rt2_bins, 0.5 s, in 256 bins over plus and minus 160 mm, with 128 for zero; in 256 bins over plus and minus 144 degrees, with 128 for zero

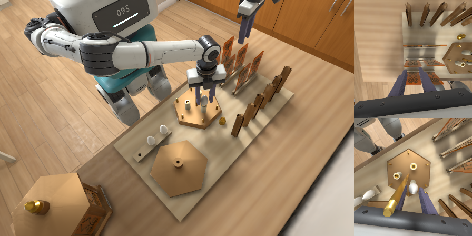R 444 96 122, 0 0 -100, 57 82 0, 41. L 373 405 211, 0 0 -100, 18 -98 0, 40. Base. Camera 763 -265 781, -43 29 -85, 66 75 -8

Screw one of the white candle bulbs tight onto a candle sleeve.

0 129 132 128 128 128 183 174 128 128 128 128 128 128 175 128 128 128
